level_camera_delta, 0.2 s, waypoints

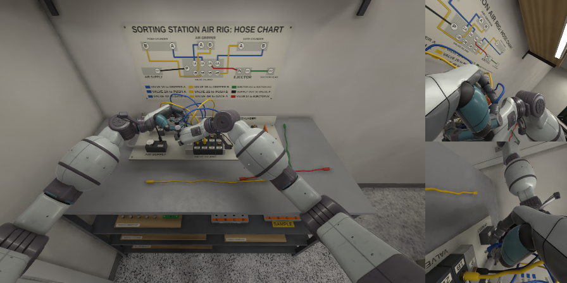R -126 546 564, -37 71 60, -90 -11 -42, 0, tips 19 48 151, 34 71 155, 9 62 151. L -103 431 536, 92 21 -33, -37 20 -91, 0, tips 24 -45 133, 28 -66 135, 9 -56 78. Base. Head 0 45. Camera 666, 0 71 71, 100 0 0

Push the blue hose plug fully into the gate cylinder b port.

R500500500t505517494i497486495m499496498 L500500500t504476487i505522486m500500501 B500500500
